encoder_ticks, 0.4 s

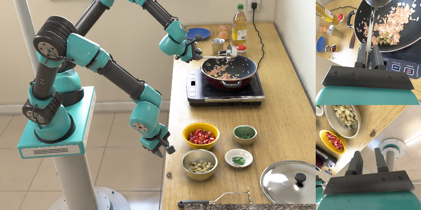R joints 21 20 113 0 32 22, 501 -465 180, 25 24 -94, -67 -66 -34, 32. L joints -14 40 97 78 -47 71, 707 177 225, 73 38 -56, 0 -82 -57, 15. Camera 535 -1554 1098, -2 83 -55, 100 -2 -8
2289,2271,3339,2044,2407,2302,32,1884,2503,3152,2937,1511,2856,15

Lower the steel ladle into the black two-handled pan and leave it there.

2289,2271,3339,2043,2407,2303,32,1973,2523,3022,3374,1672,2544,0
